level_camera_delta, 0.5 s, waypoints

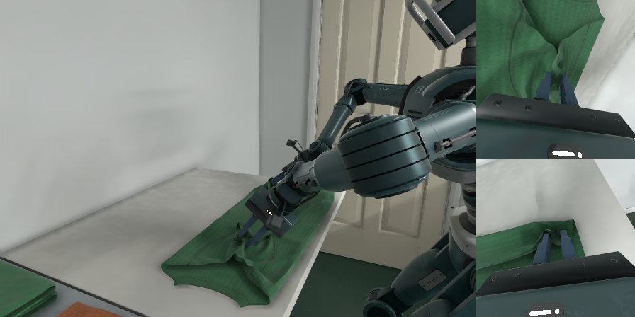R 140 381 1162, -69 63 35, 45 -1 89, 19. L 19 371 696, -55 79 27, -71 -62 35, 19. Base. Camera 1226, 0 24 97, 100 1 0

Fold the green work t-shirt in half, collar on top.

R551460475478500456521 L563494470473500446503 B500500500
